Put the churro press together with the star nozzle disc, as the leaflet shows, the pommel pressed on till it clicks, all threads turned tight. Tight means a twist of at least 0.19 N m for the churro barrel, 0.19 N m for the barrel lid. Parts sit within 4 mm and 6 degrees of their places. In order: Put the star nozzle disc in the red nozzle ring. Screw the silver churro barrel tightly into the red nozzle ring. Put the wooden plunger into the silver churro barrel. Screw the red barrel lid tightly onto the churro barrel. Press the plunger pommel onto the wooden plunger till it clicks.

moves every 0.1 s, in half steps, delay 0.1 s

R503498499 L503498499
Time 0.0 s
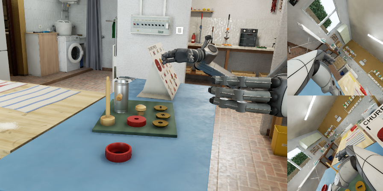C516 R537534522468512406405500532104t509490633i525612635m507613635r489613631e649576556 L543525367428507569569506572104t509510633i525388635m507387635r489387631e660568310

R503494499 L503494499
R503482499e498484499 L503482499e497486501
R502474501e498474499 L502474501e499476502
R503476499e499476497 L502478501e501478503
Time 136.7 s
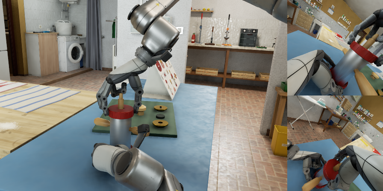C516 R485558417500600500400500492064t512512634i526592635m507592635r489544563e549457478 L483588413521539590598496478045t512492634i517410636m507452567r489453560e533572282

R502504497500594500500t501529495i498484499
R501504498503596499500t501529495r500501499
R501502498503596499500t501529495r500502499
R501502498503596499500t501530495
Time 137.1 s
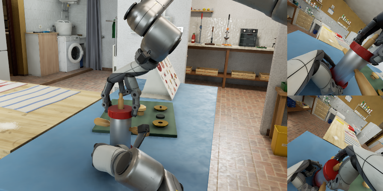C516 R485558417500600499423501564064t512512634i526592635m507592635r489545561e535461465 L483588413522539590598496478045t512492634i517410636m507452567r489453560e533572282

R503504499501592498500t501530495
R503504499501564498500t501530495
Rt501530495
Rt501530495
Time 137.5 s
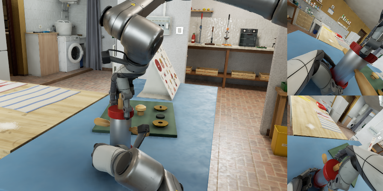C516 R485558416501600500467501594064t512512634i526592635m507592635r489547560e530465457 L483588413522539590598496478045t512492634i517410636m507452567r489453560e533572282

Rt501530495
R504502500500502500500t501530495
R503506499500514500500t501530495
R503508499500526500500t501530495
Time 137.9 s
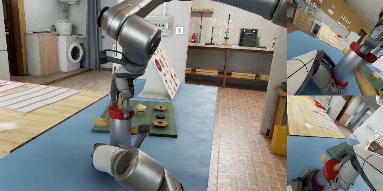C516 R485558416500600500469500595064t512512634i526592635m507592635r489547560e529466457 L483588413522539590598496478045t512492634i517410636m507452567r489453560e533572282

R503508499500534500500t501530495
R503510499500536500500t501530495
R503510499500536500500t501530495
R503512499500536500500t501530495
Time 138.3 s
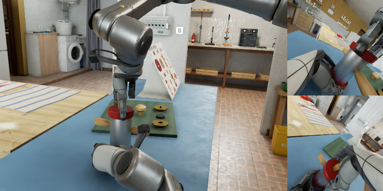C516 R485558416500600500493500600064t512512634i526592635m507592635r489547560e527469454 L483588413522539590598496478045t512492634i517410636m507452567r489453560e533572282

R502512501500536500500t501530495
R502510501500536500500t501530495
R502512501498536499500t501530495
R503512502498536499500t501530495
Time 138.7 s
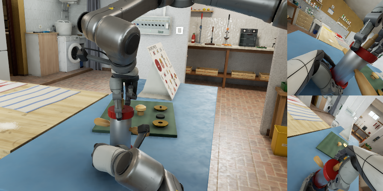C516 R485558416500600500519500598064t512512634i526592635m507592635r489547560e525472452 L483588413522539590598496478045t512492634i517410636m507452567r489453560e533572282

R503512502500536500500t501530495
R502510501500536500500t501530495
R502510501500536500500t501530495
R502512501500536500500t501530495
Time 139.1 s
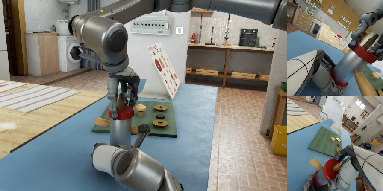C516 R485558416500600500544500590064t512512634i527592635m507592635r489547560e524476451 L483588413522539590598496478045t512492634i517410636m507452567r489453560e533572282

R502512501500524500500t501530495
Rt501530495
R502512501500504500500t501530495
Rt501530495
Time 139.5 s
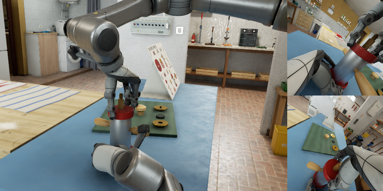C516 R485559416500600500555500583064t512512634i527592635m507592635r489547560e524477451 L483588413522539590597496478045t512492634i517410636m507452567r489453560e533572282

Rt501530495
R502510501498512499500t501530495
R502512501498524499500t501530495
R501512503500530500500t501530495
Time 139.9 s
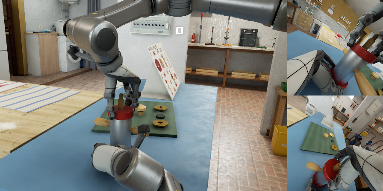C516 R485559416500600499560501580064t512512634i527592635m507592635r489547560e524477451 L483588413522539590597496478045t512492634i517410636m507452567r489453560e533572282

R501510503500530500500t501530495
R501510503500530500500t501530495
R501512503500530500500t501530495
R502510504501522498500t501530495
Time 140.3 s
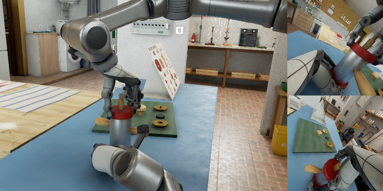C516 R485559416500600499576501565063t512512634i527591635m507591635r489547560e523481452 L483588413522539590597496478044t512491634i517410636m507452567r489453560e533572282

R502508504t501530495
Rt501530495
R502498501500500500500t501530495 L502498501500500500500
Rt501530495
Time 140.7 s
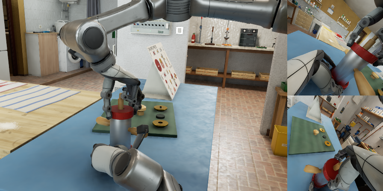C516 R485559417501600499578500563063t512512634i527592636m507591635r489547560e523481452 L483588412522539589597496477043t512490634i516411636m507452567r489453560e532572281

Rt501530495
Rt501529495
Rt501529495
R503500499t501525496i498486499m500488498
Rt500511500i499494500m500495500
Rt500499500i500501500m500500501
Rm500501500
Ri500501500
Rt500499500m500501499
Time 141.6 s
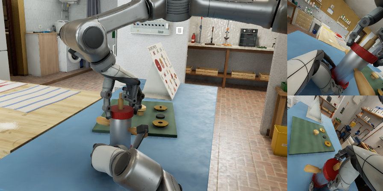C516 R485559417501600499578500562067t512510634i527594636m507594635r489547560e523481452 L483588412522539589597496477043t512490634i516411636m507452567r489453560e532572281

Rt500498500i500502500m500502500
Rt499493500i499506500m500506500r500499502
Rt499491500i499510500m500508500r500498506
Ri499507500r500497507
Ri500502500m500502500r500498507
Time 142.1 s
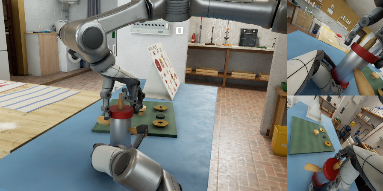C516 R485559417501600499578500562084t511502634i526603636m507601635r489545565e523481452 L483588413522539589597496478042t512489634i516411636m507452567r489453560e533572282

Ri500498500r500499505
R502496501
R500474504502498501500r500500502e501476494 Lt503479498
R493448512501496503500e504442489 Lt502479498
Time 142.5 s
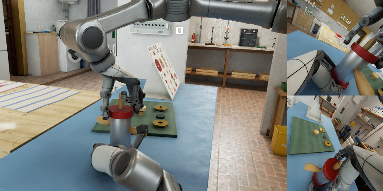C516 R484557417500600500578500563085t510501634i526601636m507601635r489544570e524479452 L483588413522539589597496478042t512489634i516411636m507452567r489453560e533572282

R480444530506486506500e506422478 Lt502479498
R465456551512476512500e509426477 Lt502479498
R470470568514470515500e516444500 Lt502479498
R486480580513470517500 Lt502479498
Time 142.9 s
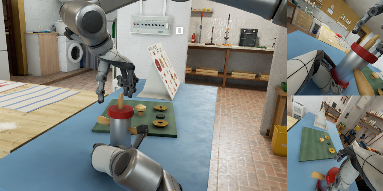C516 R478549425494600505569501572085t510501634i526601636m507601635r489544571e525466449 L483588413522539589597496478042t512489634i516411636m507452567r489453560e533572282

R509494584512470519500 Lt502479498
R528508583512468519500 Lt502479498
R536518581512468519500e546488568 Lt502479498
R540524579511470520500 Lt502479498
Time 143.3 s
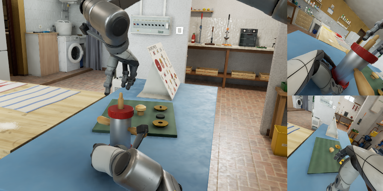C516 R481549445477597510547502588085t510501634i526601636m507601635r489544571e536457463 L483588413522539589597496478042t512489634i516411636m507452567r489453560e533572282

R542530575509470519500 Lt502479498
R542532575508470518500 Lt502479498
R542532575507470520500 Lt501479498
R543534576506470522500 Lt501479498
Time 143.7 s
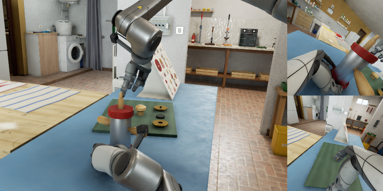C516 R487555460462592509528502596085t510501634i526601636m507601635r489544571e545456474 L483588413522539589597496478042t512489634i516411636m507452567r489453560e533572282

R543534576504470521500 Lt501479498
R542534575501472522500 Lt501479498
R542534575501472522500 Lt501479498
R543534576501470522500e600540570 Lt501479498
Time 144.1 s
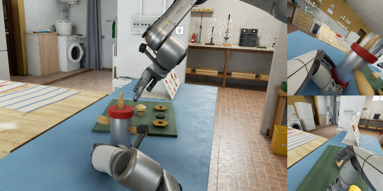C516 R496564478445584499502503600085t510501634i526601636m507601635r489544571e566460493 L483588413522539589597496478042t512489634i516411636m507452567r489453560e532572282

R542534578499470522500e616548570 Lt501479498
R541532577497472521500e624554561 Lt501479497
R531522558497478517500e595540539 Lt501479497
R521512535498486511500 Lt501479498
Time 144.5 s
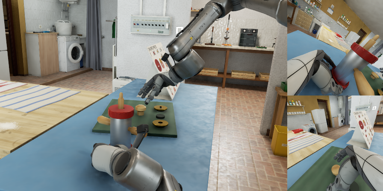C516 R503570492437576486483504598084t510501634i526601636m507601635r489544571e585468504 L483588413522539589597496478042t512489634i516411636m507452567r489453560e533572282

R510510515498490508500e532524512 Lt500480498
R505512507496492507500e552550519 Lt500480498
R510506518499494506500e571562521 Lt500480498i502520497
R514504524500494507500e573558517 Lt500479498
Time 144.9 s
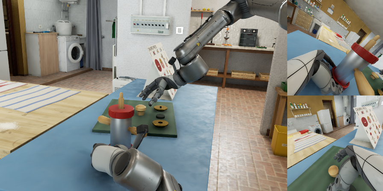C516 R505573495434572479475505597084t510501634i526601636m507601635r489544571e597474508 L483588413522539589597496478041t512489634i516412636m507452567r489453560e533572282

R512502523500492507500e563552511 Lt500479498
R509502519499492506500e560552508 Lt500479498
R509502517498490508500e560552505 Lt500480498
R510504515497488510500e552548503 Lt500479498
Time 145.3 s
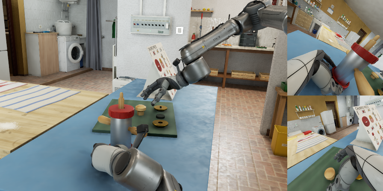C516 R507574500433570475469504595084t510501634i526601636m507601635r489544571e612485511 L483588413522539589597496478041t512489634i516412635m507452567r489453560e532572282

R510504515497488510500e548546500 Lt500479498
R508504514497488510500e542544499 Lt500479498
R507502511498492508500e531534499 Lt500479498
R504500505e512518500 Lt500480498
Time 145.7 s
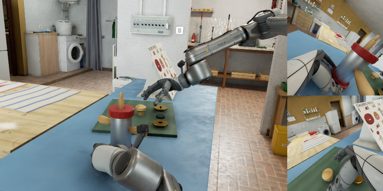C516 R508575503431564466459504591084t510501634i526601636m507601635r489544571e625495511 L483588413522539589597496478041t512489634i516412635m507452567r489453560e532572282

R502498501499500502500 Lt500480498
Lt500479498
Lt499479498
Ri499500500m500499500 Lt499479498
Rt499498500i497503500m499485497 Lt499479498
Rt499494500i494507500m498464483 Lt499479498
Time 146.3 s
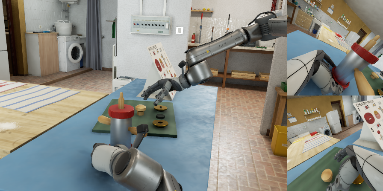C516 R508575503431564466459504591084t510501634i525601636m507600635r489544571e625496511 L483588413522539589597496478041t512489634i516412635m507452567r489453560e532572282

Rt499491500i493509499m499452460 Lt499479497
Rt499492499i494507498m501465453 Lt499479497
Rm501483468 Lt499479497
Lt499479498
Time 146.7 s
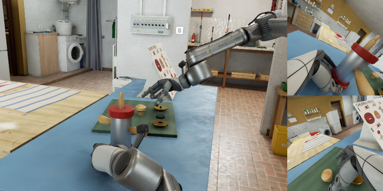C516 R508575503431564466459504591073t509491633i518611634m506550591r489544571e625496511 L483588413522539589597496478041t512489634i516412635m507452567r489453560e532572282

Ri499501500m501498493 Lt499480498
Lt499479498
Lt499479498
Rm500500499 Lt499479498
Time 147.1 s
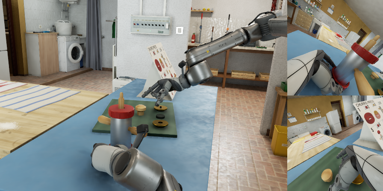C516 R508575503431564466459504591074t509490633i516613634m507547581r489544571e625496511 L483588413522539589597496478041t512489634i516413635m507452567r489453560e532572282

Lt499479498
Lt498479497
Lt498479497
R497502494t501505501i500493501 Lt498479497
R485512486t501509501i500490501e495538501 Lt498479498
R475520483t502511501i500488501e491558499 Lt498480498
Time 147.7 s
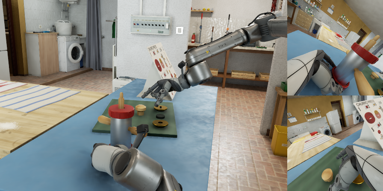C516 R507576502431564466459504591068t509493633i516608635m507547580r489544571e625496511 L483588413522539589597496478041t512489634i516412635m507452567r489453560e532572282

R474524485t502511500i500489500e486564496 Lt498480498
R476522486t502510500i500495500e489558496 Lt498479497
R479520485t501504500i500495500e492560493 Lt498479497
R484514488t501504500i500496500e495550493 Lt498479497
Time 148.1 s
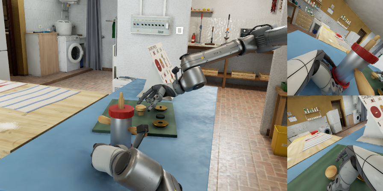C516 R501581500431564466459504591049t511506634i516596635m507547580r489544571e623509510 L483588413522539589597496478041t512489634i516413635m507452567r489453560e532572282

R492506493t500505500i500493500m500500499 Lt498479498
Rt500499500i500499500m499500500 Lt498479498
Rt500499500i500499500m499500500 Lt498479498
Rt500499500i500502500m500500501 Lt497479497
Rt500501500 Lt497480497
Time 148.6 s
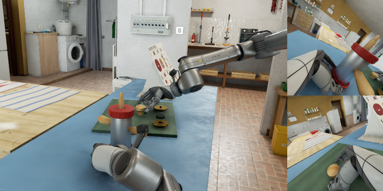C516 R500583498431564466459504591045t512509634i516593635m507547581r489544571e622515509 L483588413522539589597496478041t512489634i516413635m507452567r489453560e532572282

Lt497480497
Lt497480498
R502496497 Lt497479498
Lt497479498
Lt497479497
Lt497479497
Rt500499500i500499500 Lt497480497
Rt501502500i500495500 Lt497480497
Rt501503500 Lt497480498i502519498
Ri500495500 Lt497480498
Rt501503500i500495500 Lt497479498
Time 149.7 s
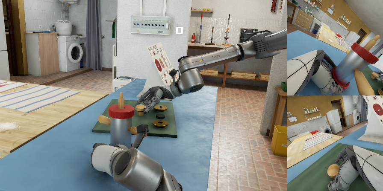C516 R500583498431564466459504591042t512510634i516589635m507547581r489544571e622515509 L483588413522539589597496478041t512489634i516413635m507452567r489453560e532572282

Ri500495500 Lt497480497
Rt501502500i500495500 Lt497480497
Rt501503500i500495500 Lt497480497
Ri500495500 Lt497480497
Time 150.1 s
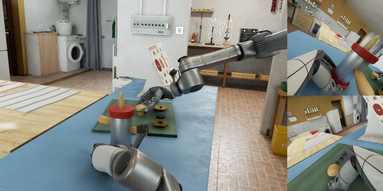C516 R500583498431564466459504591036t512513634i516583635m507547581r489544571e622515509 L483588413522539589597496478041t512489634i517412636m507452567r489453560e532572282

Ri500495500 Lt497480497
Rt501503500i500495500 Lt496480497
Rt501504500i500495500 Lt496480497
Rt501504500i500495500 Lt496480498
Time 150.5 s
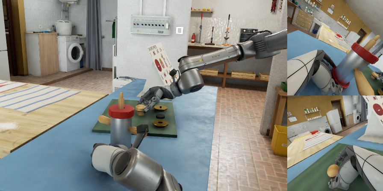C516 R500583498431564466459504591030t513516634i517577636m507547581r489544571e622515509 L483588413522539589597496478041t512489634i517412636m507452567r489453560e533572282

Rt501504500i500495500 Lt496480498
Rt500503500i500497499m500500499 Lt496480498
Rt501512498i501489497m500500497r500500498 Lt496480497
Rt501520496i502481494m500500496r500500497 Lt496480497
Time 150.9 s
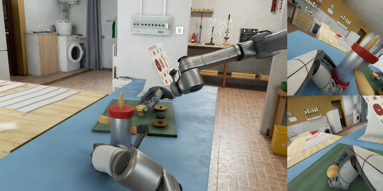C516 R500583498431564466459504591026t513518634i517574635m507547580r489544571e622515509 L483588413522539589597496478041t512489634i517412636m507452567r489453560e532572282

Rt502524495i503478493r500500497 Lt496480497
R501494498t502524495i503477493m500500497r500500497 Lt496480497
R500472493t501524495m500500497r500500497 Lt496480497
R500442484500498500500t501524495m500500497r500500497 Lt496480497
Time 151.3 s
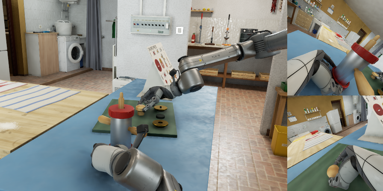C516 R499581498431564466459504591024t513519634i516573635m507547575r489544567e622513509 L483588413522539589597496478041t512489634i517412636m507452567r489453560e532572282

R495432458500492500500t501524495m500500497r500500497 Lt496480498
R487434427500484500500t501524495m500500497r500501497 Lt496480498
R484442409500478500500t501524495m500500497r500501497 Lt496480497
R484446405500478500500t501524495m500500497 Lt496480497i502520497
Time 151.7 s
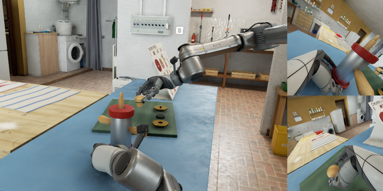C516 R497567485435564459450504587025t513519634i516573635m507547571r489545563e620506511 L483588413522539589597496478040t512488634i517412636m507452567r489453560e532572282

R484446405500478500500t501524495m500500497r500501498 Lt496480497
R482446404500478500500t501524495m500501498 Lt496480497
R482446404499478502500t501524495m500501498r500501499 Lt496480498
R482448404499478502500t501524495m500501499r500501499 Lt496480498i502519498
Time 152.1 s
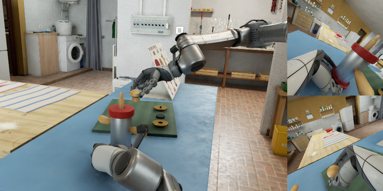C516 R494557467441564451439504579025t513519634i516573635m507548569r489545561e615505511 L483588413522539589597496478040t512489634i517413636m507452567r489453560e532572282

R482448404500478500500t501524495 Lt496481498
R482446404500478500500t501524495 Lt496480497
R484446405500478500500t501524495e440500495 Lt496480497i502519497
R484446405498478499500t501524495 Lt496480497
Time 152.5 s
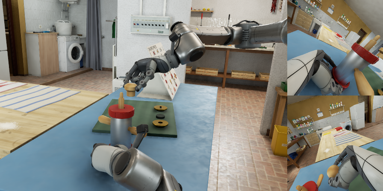C516 R489545443450564441426504567025t513519634i516573635m507548568r489546560e601506510 L483588413522539589597496478040t512488634i517412636m507452567r489453560e532572282

R482446404498478499500t501524495 Lt496480497
R483448407499478502500t501524495 Lt496480497
R487466423499482502500t501524495 Lt496480498
R492488442500486500500t501524495 Lt496480498
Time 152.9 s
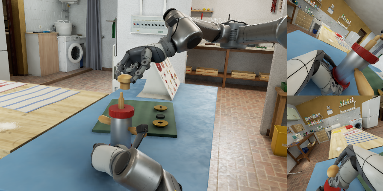C516 R486535424459564434417504555025t513519634i516573635m507548568r489546560e587508507 L483588413522539589597496478040t512488634i518413636m507452567r489453560e532572282

R496498467500492500500t501524495 Lt496481498
R500498488500496500500t501524495 Lt496480498
Rt500524495 Lt496480497
Rt500524494 Lt496480497
